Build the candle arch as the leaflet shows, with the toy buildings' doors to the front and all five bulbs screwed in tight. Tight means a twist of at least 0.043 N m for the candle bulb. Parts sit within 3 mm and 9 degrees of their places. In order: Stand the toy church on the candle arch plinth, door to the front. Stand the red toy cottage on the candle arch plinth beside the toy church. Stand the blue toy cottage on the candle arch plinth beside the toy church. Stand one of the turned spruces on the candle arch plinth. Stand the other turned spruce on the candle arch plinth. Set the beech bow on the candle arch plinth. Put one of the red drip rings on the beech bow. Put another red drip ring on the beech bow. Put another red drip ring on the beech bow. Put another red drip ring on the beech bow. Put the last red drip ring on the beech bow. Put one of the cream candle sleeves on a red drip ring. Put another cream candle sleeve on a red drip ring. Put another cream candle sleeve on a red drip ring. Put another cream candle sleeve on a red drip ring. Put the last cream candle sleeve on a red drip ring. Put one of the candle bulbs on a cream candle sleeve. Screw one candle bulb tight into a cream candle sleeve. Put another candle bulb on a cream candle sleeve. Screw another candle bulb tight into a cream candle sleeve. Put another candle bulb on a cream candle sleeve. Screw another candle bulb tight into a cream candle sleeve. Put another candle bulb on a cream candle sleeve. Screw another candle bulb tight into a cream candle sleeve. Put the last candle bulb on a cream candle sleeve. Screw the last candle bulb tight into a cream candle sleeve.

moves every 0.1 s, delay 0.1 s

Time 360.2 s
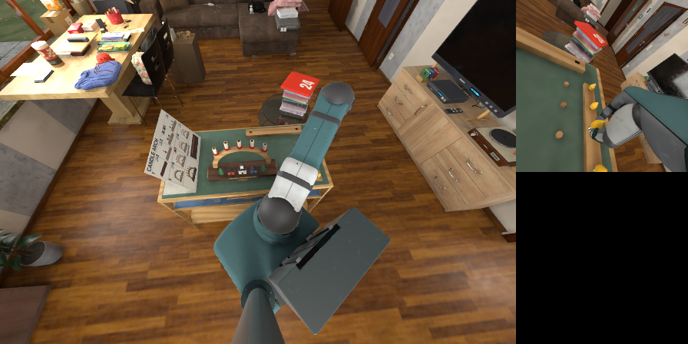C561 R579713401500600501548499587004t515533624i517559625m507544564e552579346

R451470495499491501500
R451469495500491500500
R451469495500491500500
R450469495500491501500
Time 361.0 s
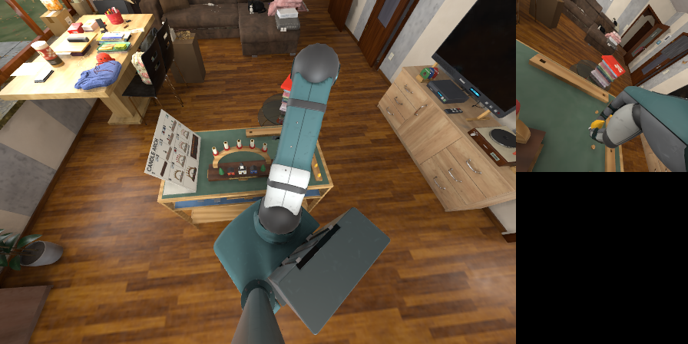C561 R540688396500600500525500597004t515533624i516559625m507545563e529553336

R449470495500489501500
R450470495499489501500
R449470494499488500500
R449470494500488500500
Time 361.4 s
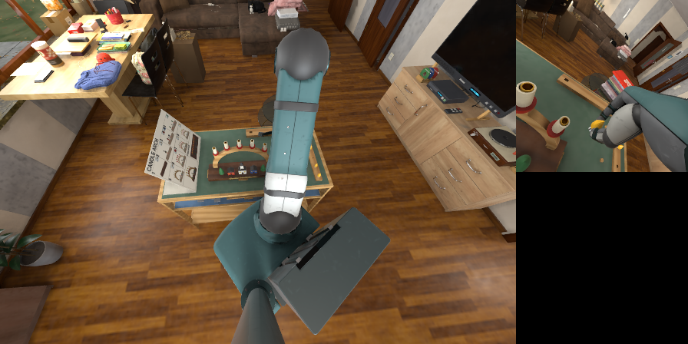C561 R521675394499600500510500600004t515533624i516559625m507545563e519544326

R447472494500488501500
R446476495500488501500
R444482494499487501500
R442488493499486501500
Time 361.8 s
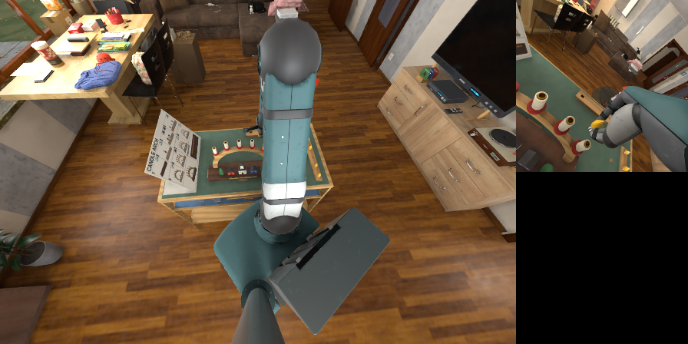C561 R501664392499600500493500600004t515533624i516559625m507545563e511538316

R440492493500486501500
R440496493500486501500
R439500493500487501500
R439503493499487501500
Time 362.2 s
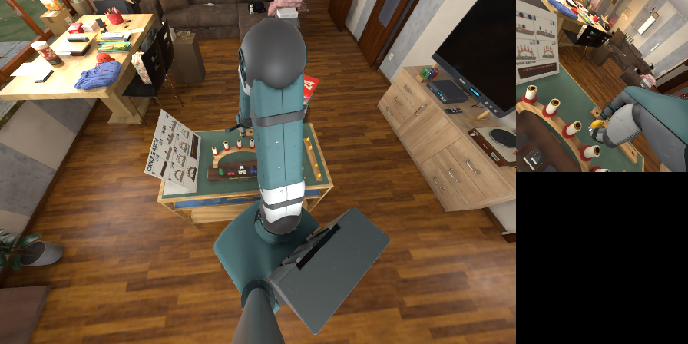C561 R479660389499600500474500596004t515533624i516559625m507545563e504537312

R440507493499487501500
R443510493500488501500
R450515493500490501500
R459518494500492501500
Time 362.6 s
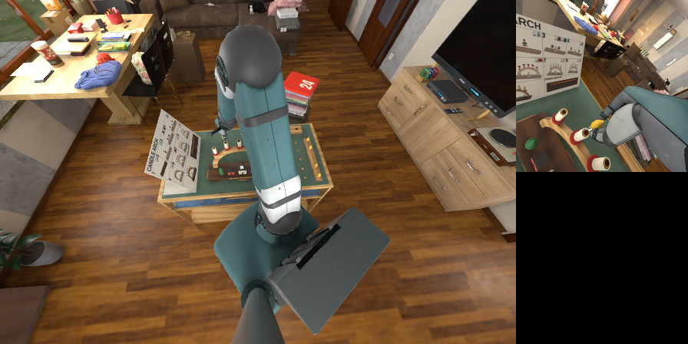C561 R456663386499600499457501590004t515533624i516559625m507545563e496540315

R470520495500494501500
R479521497
R489519498500498501500
R495515499
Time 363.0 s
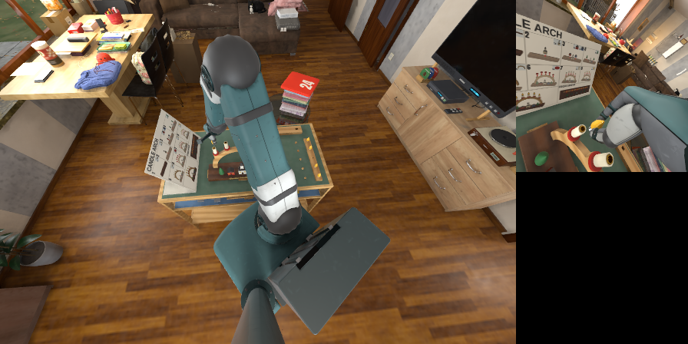C561 R443671385499600499449501586004t516533624i516559625m507545563e488545320

R499508499
R500503500
hold
R500500500
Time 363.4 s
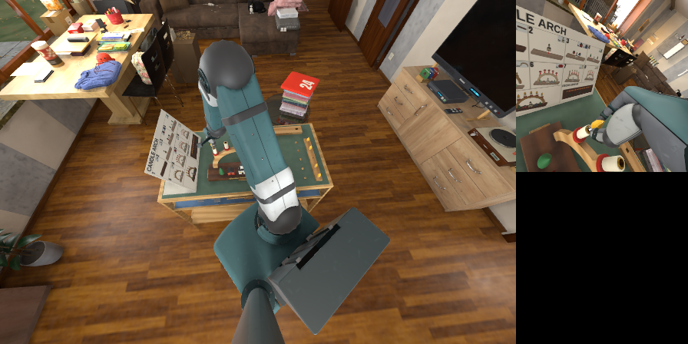C561 R442675385499600499449500586004t516533624i516559625m507545563e486547323

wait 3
R500500501499502501500
R501500502498504502500
R501501502498504502500
R501502501499503502500
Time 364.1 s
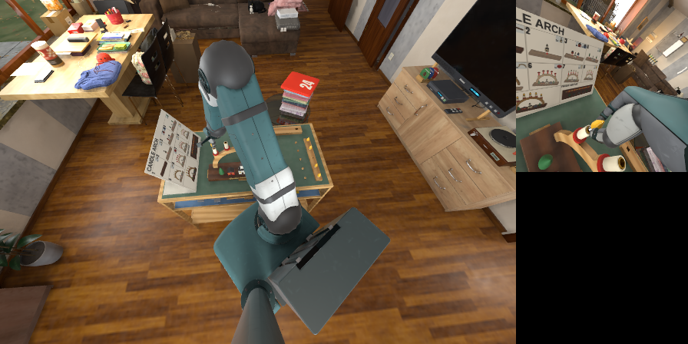C561 R442675385497600498451501587004t516533624i516559625m507545563e486548323

R500504500500501501500
R500505499
R500505500
R500504500
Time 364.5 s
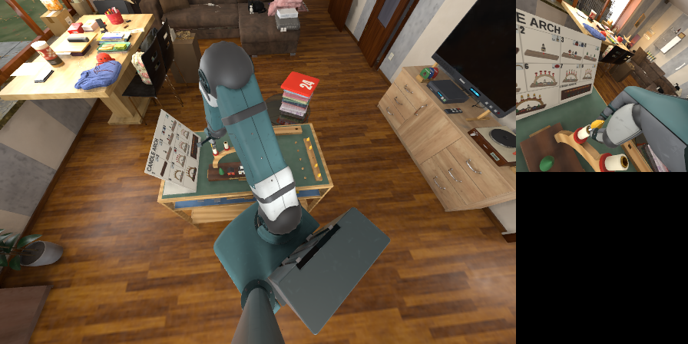C561 R442676385496600497453501588004t515533624i516559625m507545563e486548324

R499503499501498499500
R498502498503493497500
R497501498503492496500
hold
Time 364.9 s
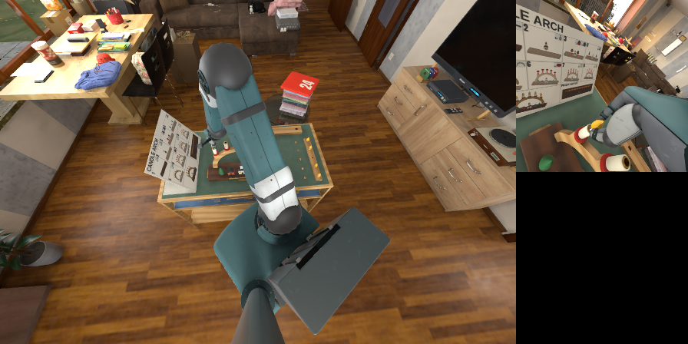C561 R442677385498600499450500586004t515533624i516559625m507545563e485549324

R498501499
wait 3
Rt501507498i501494498m500500501
Rt500496500i500504500m500500502
Rt498496500i501505500m500500503
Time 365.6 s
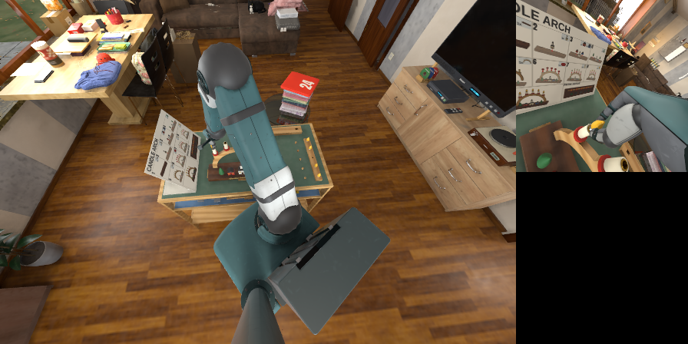C561 R441677384500600500446500584005t515532624i516559625m507545563e484549324

Rt494497500i505503500
R500501501t490502500i509499500m500500502
Rt489505500i511495500m500500502
Rt493507500i508494500
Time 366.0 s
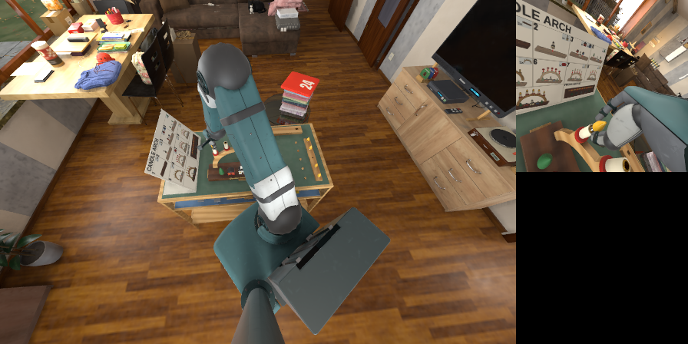C561 R441677384500600500446500584010t509529624i521563625m507545566e485549324

Rt500508500i501492499m500500502
Rt507512499i495488497
Rt511513497i493486495
Rt512508499i495491497
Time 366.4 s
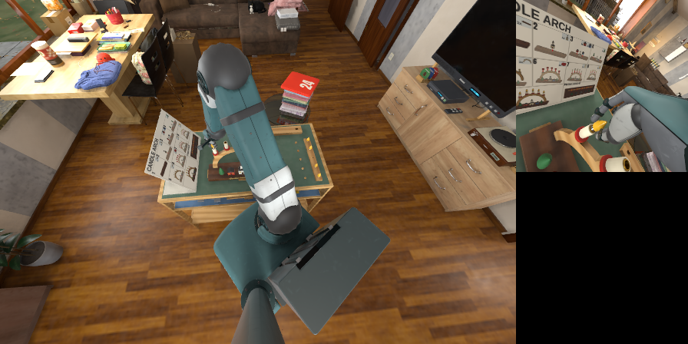C561 R442678384500600500446500584000t504537624i526554625m507545568e484549324

Rt512508498
hold
Rt511510496i496490495m500500501
R500500500t510512496i495489495
